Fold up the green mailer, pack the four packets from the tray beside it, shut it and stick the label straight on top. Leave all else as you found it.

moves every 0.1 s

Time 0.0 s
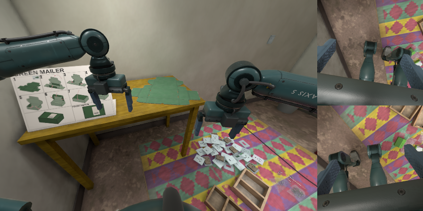C536 R547578311500600500600500491110e614533276 L457563329500600500600500490110e392520292

hold
R500497500 L500497500
R500490500e500491500 L500490500e500491500
R500482500e500482500 L500482500e500482500
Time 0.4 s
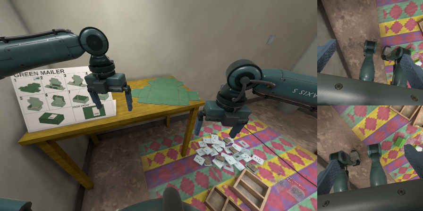C536 R547578311500600500600500491110e614534276 L457563329500600500600500490110e392521292

R500479500e500478500 L500479500e500478500
R500481500e500480500 L500482500e500480500
R500487500e500485500 L500487500e500485500
R500495500
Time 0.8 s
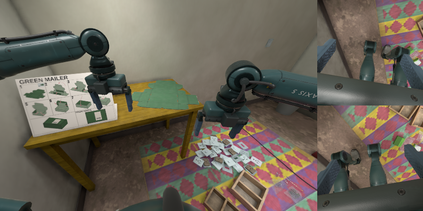C535 R547578311500600500600500491110e614534276 L457563329500600500600500490110e392520292

hold
hold
hold
hold
B502499501
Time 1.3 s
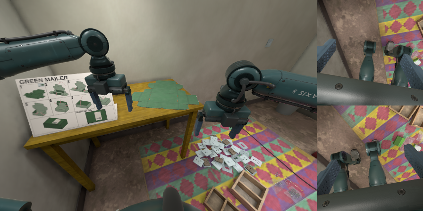C536 R547578311500600500600500491110e614533276 L457563329500600500600500490110e392520292

B509496507
B522490516
B535485525
B546481533
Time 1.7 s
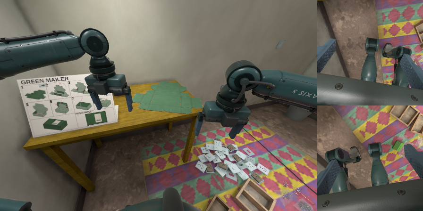C535 R547578311500600500600500491110e613533273 L457563329500600500600500490110e392520291

B552478537
B553477538
B551478537
B545481533
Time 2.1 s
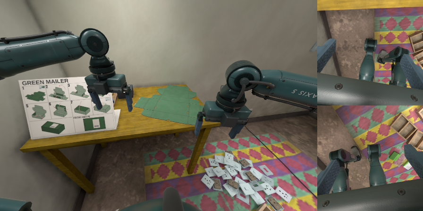C536 R547578311500600500600500491110e613533272 L457563329500600500600500490110e391520291

B535486526
B522491516
hold
B500500501
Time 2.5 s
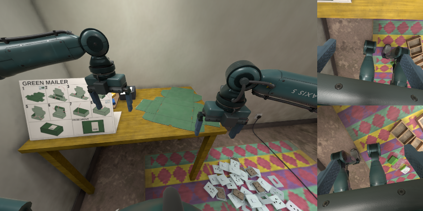C536 R547578311500600500600500491110e614533276 L457563329500600500600500490110e392520292

B499500500
B502499501
B503498502
B504498503
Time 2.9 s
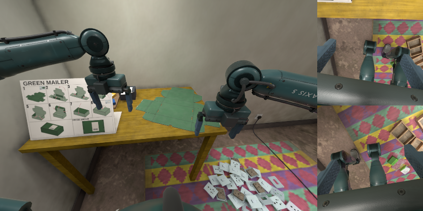C536 R547578311500600500600500491110e614533276 L457563329500600500600500490110e392520292

B505498504
B506498504
B506497504
B507497505
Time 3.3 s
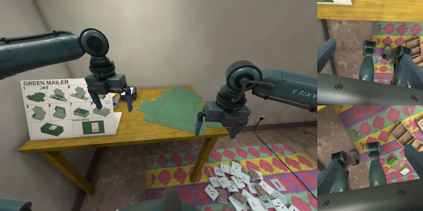C536 R547578311500600500600500491110e614533276 L457563329500600500600500490110e392520292

B507497506
B508496506
B508496506
B509496506
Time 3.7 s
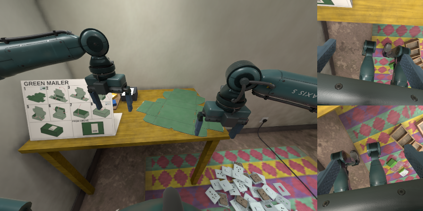C536 R547578311500600500600500491110e614533276 L457563329500600500600500490110e392520292

B509496506
B509496507
B509496507
B510496507
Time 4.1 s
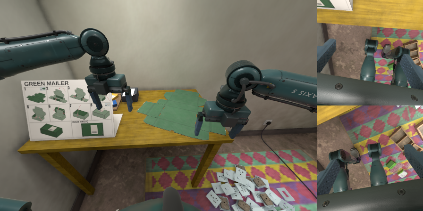C536 R547578311500600500600500491110e614533276 L457563329500600500600500490110e392520292

B510495507
B510495507
B509496507
B509496507
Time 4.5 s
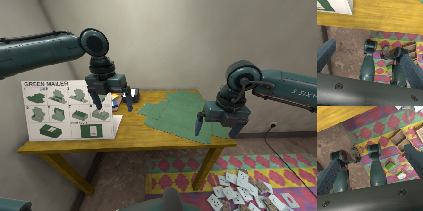C536 R547578311500600500600500491110e614533276 L457563329500600500600500490110e392520292

B509496507
B509496506
B509496506
B508496506
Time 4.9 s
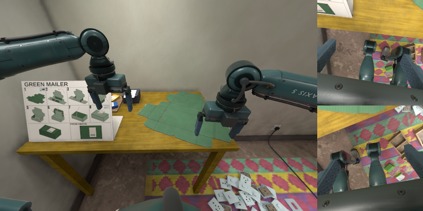C536 R547578311500600500600500491110e614533276 L457563329500600500600500490110e392520292

B507497506
B507497505
B507497504
B506497504
